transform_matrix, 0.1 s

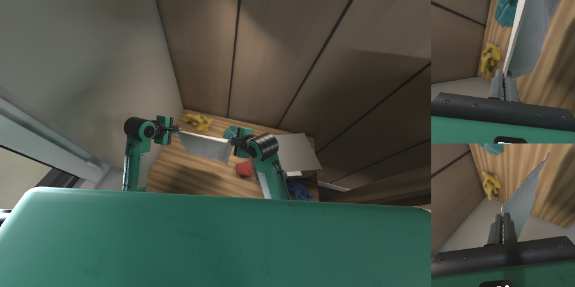R 475 -52 1167, 57 37 -73, -81 11 -58, 4. L 513 197 1169, 56 -33 -76, -78 11 -62, 3. Base. Head 3 58. Camera 121 4 1702, 53 3 -85, 5 -100 0
right matrix: 0.137 -0.807 0.575 0.475 -0.921 0.110 0.374 -0.052 -0.365 -0.581 -0.728 1.167; gripper: 0.004
left matrix: -0.285 -0.780 0.557 0.513 -0.939 0.109 -0.327 0.197 0.194 -0.616 -0.763 1.169; gripper: 0.003
base: 0.000 0.000 0.000
head: 0.052 1.011

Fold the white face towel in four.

right matrix: 0.117 -0.823 0.555 0.471 -0.925 0.112 0.363 -0.050 -0.361 -0.556 -0.749 1.132; gripper: 0.006
left matrix: -0.271 -0.807 0.524 0.509 -0.943 0.114 -0.312 0.198 0.192 -0.579 -0.792 1.134; gripper: 0.005
head: 0.054 1.011
